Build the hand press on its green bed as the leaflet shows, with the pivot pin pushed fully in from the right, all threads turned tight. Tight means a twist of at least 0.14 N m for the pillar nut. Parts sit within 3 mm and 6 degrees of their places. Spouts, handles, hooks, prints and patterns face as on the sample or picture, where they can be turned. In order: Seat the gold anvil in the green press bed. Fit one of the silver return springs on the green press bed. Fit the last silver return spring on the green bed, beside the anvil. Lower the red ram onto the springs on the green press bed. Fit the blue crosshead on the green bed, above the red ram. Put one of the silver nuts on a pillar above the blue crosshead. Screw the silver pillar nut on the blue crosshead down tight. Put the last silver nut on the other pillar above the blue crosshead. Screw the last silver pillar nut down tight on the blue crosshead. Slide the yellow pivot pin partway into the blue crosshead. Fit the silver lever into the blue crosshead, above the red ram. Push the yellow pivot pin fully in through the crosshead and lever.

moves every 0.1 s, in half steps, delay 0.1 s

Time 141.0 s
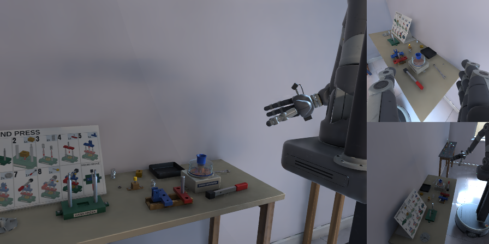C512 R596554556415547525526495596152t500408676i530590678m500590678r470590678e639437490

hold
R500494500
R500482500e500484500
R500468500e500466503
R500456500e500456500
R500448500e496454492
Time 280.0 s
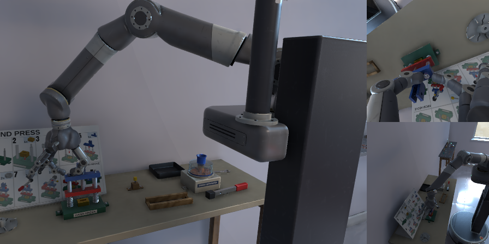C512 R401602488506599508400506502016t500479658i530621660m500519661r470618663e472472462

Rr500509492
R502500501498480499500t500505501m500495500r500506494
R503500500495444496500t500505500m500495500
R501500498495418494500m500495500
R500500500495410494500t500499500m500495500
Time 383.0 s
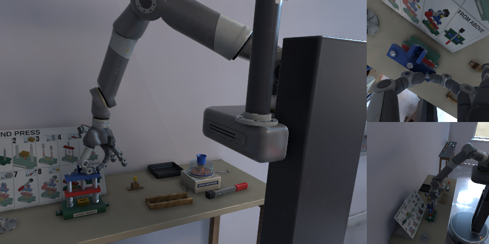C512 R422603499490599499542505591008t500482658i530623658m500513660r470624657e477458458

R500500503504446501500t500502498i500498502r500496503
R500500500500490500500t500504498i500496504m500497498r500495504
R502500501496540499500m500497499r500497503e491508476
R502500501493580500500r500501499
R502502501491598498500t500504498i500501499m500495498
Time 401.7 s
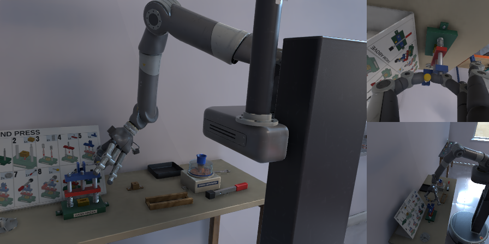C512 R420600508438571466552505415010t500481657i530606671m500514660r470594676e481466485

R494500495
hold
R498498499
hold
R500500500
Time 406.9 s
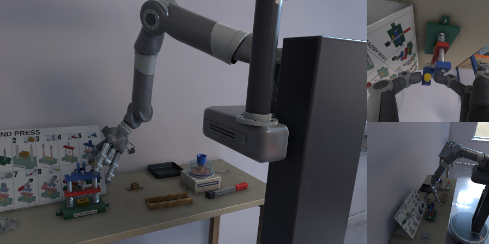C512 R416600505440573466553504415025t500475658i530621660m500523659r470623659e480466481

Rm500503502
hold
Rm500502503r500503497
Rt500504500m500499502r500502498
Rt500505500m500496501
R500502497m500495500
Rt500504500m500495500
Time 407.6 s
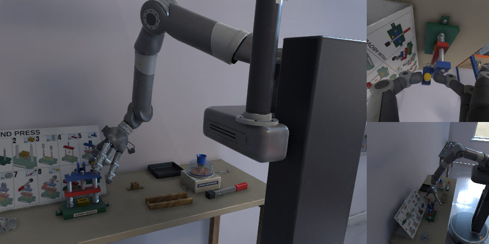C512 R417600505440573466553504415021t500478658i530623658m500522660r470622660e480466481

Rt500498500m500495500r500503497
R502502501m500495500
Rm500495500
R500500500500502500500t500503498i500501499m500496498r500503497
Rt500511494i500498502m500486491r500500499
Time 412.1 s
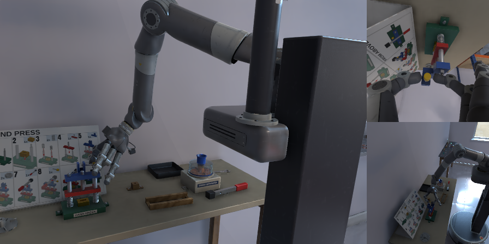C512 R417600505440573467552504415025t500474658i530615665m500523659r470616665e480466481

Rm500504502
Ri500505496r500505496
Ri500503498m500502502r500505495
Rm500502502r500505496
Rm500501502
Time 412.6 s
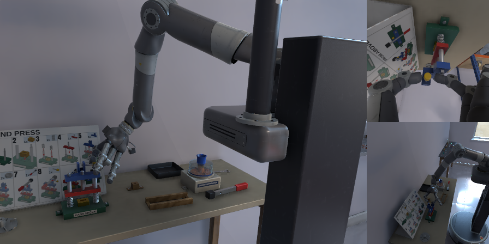C512 R417600506440573467552504415026t500475658i530625657m500525659r470621661e480466481

hold
R502500501m500501502r500504496
R509494504m500501502
R518486509m500500502
R525480513m500499500r500504496
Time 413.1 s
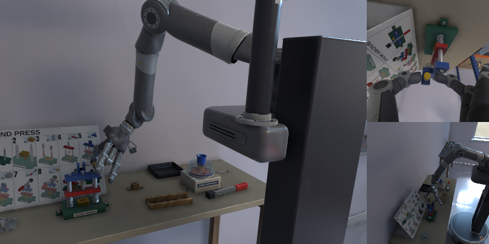C512 R419599506440573467552504415027t500475658i530624657m500525661r470622660e480465482

R525480516m500498499
R525480516m500498498
R525480513
R522482511
R520486510
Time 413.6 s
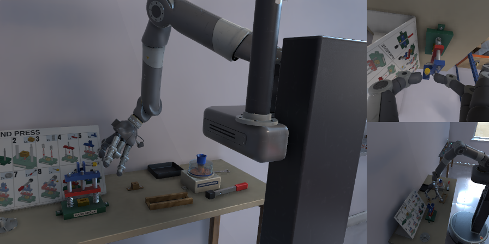C512 R425594510440573467552504415025t500475658i530624657m500523660r470621660e484460484

hold
R503498502
R500500500
hold
Rt500500501m500500501r500503497
Rt500493508i500496503m500507507r500499501
Rt500474519i500485511m500528518r500488508
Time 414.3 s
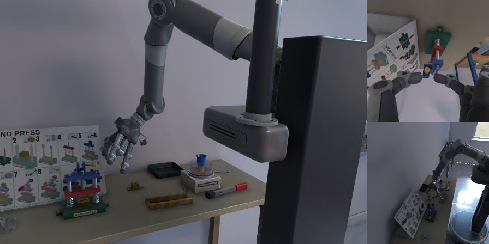C512 R427592511440573467552504415025t500475658i530624658m500523660r470621660e485458485

Rt500449520i500479515m500546519r500477514
Rt500443511i500475514m500554511r500477513
Rt500458502i500483507r500480510
Rt500477498i500491503
Rt500488497i500497500m500511498r500494503
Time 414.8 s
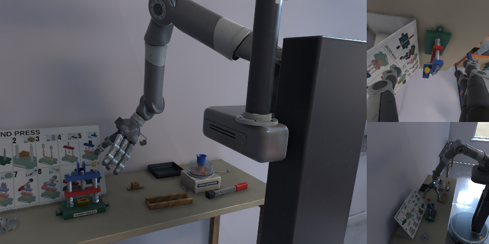C512 R427592511440573467552504415143t500416678i530592678m500582680r470594676e485458485

hold
Rt500501499i500495501m500498499r500495501
R509498502t500510499i500488500m500489499r500487500
R520498503501500498500t500511500i500488500
R531498508505500496500t500510499i500490499m500490499r500490499
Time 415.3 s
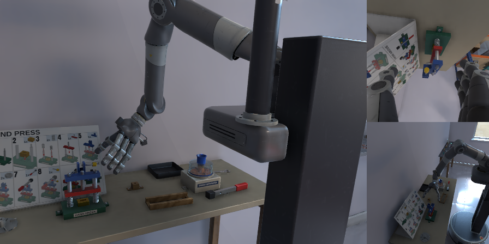C512 R429592511440573467552504415142t500415677i530582679m500581678r470582679e486458485

R537498510506500495500t500508500i500490500m500488500r500489500
R544498511505500494500t500507499i500489500m500487500r500488500e506486495
R552498511505502494500t500506500i500488500m500487500r500488500e506486495
R556498512506502495500t500506500i500489500m500488500r500489500
R559498514508500493500t500507500i500489500m500487500r500488500
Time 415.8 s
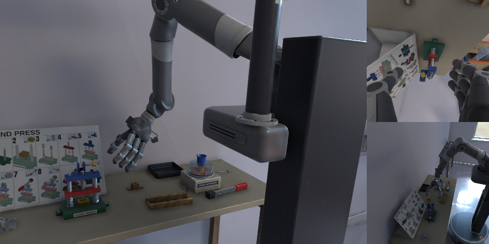C512 R441592514443577472551506414114t500426676i530566678m500563678r470565678e488454484

R563500516509500492500t500508499i500488500m500487500r500488500
R563500516509500492500t500509499i500488500m500488500r500488500
R562500514508502493500t500510500i500488500m500488500r500488500
R562502514506502492500t500510500i500488500m500488500r500488500
R561504515507500490500t500511500i500488500m500488500r500488500
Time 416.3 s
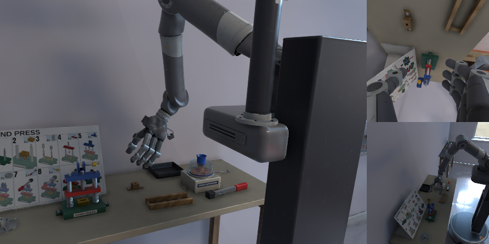C512 R458592519448583478551509414085t500437676i530549678m500545678r470548678e491449485

R559502514509500492500t500511500i500488500m500488500r500488500
R562502514509502492500t500511500i500488500m500488500r500488500
R562504514508502493500t500512500i500488500m500488500r500488500e504496501
R562506514506500492500t500512500i500488500m500495500r500489500
R560506512507500490500t500512500i500494500m500495500r500495500
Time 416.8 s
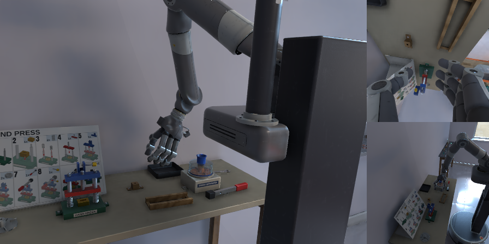C512 R475593523454588485551512415052t500453676i530531678m500528678r470531678e494446486

R560504512509502492500t500512500i500495500r500496500
R563506512508502493500t500512500r500498500
R562506511508500493500t500512500r500498500
R560506512509500492500t500503499i500497499m500497499r500497499
R562506511507502490500t500511496i500493498m500493498r500493498
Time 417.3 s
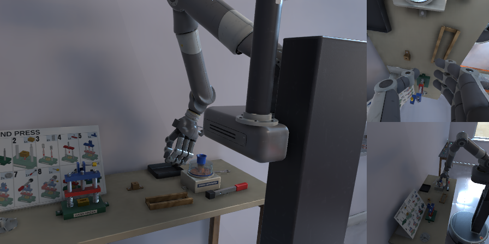C512 R492595526461592492551515415033t500469676i530525678m500525678r470525678e497445488

R562508511506502492500t500502500i500499500m500499500r500499500
R563508512508502493500t500510498i500496499m500497500r500497499
R562508511509502492500t500499502i500503501m500504501r500503501
R563510509507500490500t500500501m500503501
R562510511507500490500r500503501e498514516
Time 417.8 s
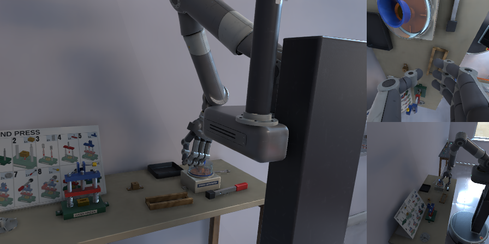C512 R510597529467595500551517416024t500475675i530522677m500522677r470522677e499446492

R560510512508502493500e498516516
R559510511508502493500i500501500
R562512511509502492500
R560514512509502492500
R559516514506502492500
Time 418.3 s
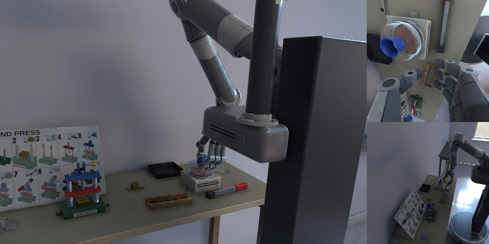C512 R527600533474596507551520417027t500474676i530524678m500524678r470524678e499450498

R558518516506500492500
R557522517509500492500
R555524516509502492500
R553526516506502492500
R550530520506502492500
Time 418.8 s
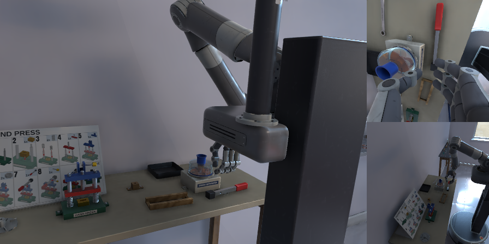C512 R544607538482597514552521417027t500474676i530524678m500524678r470524678e501460508

R550532520508502493500
R546532519508500493500
R531536515
R517540510502500497500
R507536508
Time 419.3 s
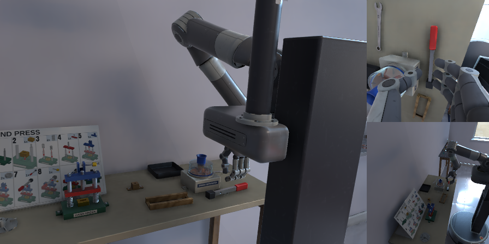C512 R554616542487597518553523418027t500474676i530524678m500524678r470524678e502471515

R499530504501502498500
R498522503
R499516502
R500508500
hold
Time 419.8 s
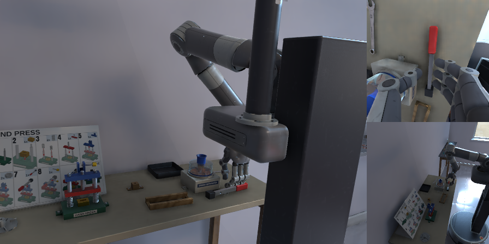C512 R555622544488597519553523418027t500474676i530524678m500524678r470524678e501479518

R500500500
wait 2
R500512500
R498524499
R498528499500498500500
R501528498
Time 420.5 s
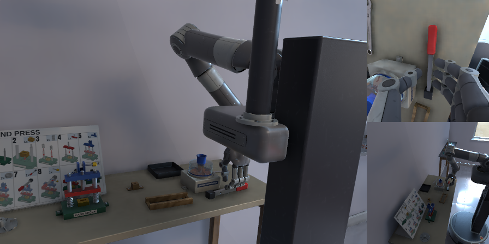C512 R554625544488597519553523418027t500474676i530524678m500524678r470524678e501482518

R501524498e492528501
R500520500
R499516502
R500514500
Rt500499500
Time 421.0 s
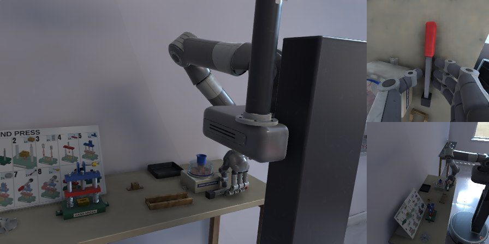C512 R555631543488597519553523418027t500474675i530524678m500524678r470524678e500489519

hold
Rt500498501
hold
Rt500502501i500496500m500496500r500496500
Rt500504500i500495500m500495500r500495500
Rt500505500m500495500
